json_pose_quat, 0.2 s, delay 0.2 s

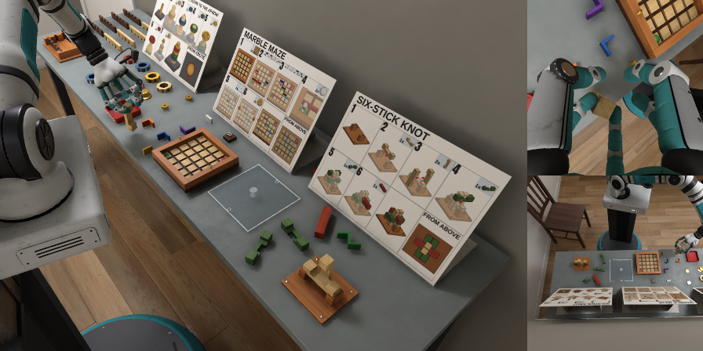R 304 530 126, 33 -41 -85, -91 -38 -17, 45, tips 0 -31 146, 29 -10 147, 18 24 147, -18 25 147, -30 -10 147. Base. Camera 210 -630 862, 31 66 -69, 91 -42 0
{"arm": {"position": [0.304, 0.530, 0.126], "rotation": [0.078, 0.787, -0.553, 0.263], "gripper": 0.045, "thumb": [0.000, -0.031, 0.146], "index": [0.029, -0.010, 0.147], "middle": [0.018, 0.024, 0.147], "ring": [-0.018, 0.025, 0.147], "little": [-0.030, -0.010, 0.147]}, "base": [0.000, 0.000, 0.000]}

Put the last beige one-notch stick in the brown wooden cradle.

{"arm": {"position": [0.309, 0.522, 0.146], "rotation": [0.082, 0.787, -0.552, 0.264], "gripper": 0.044, "index": [0.029, -0.010, 0.146], "ring": [-0.018, 0.023, 0.147], "little": [-0.028, -0.008, 0.146]}}
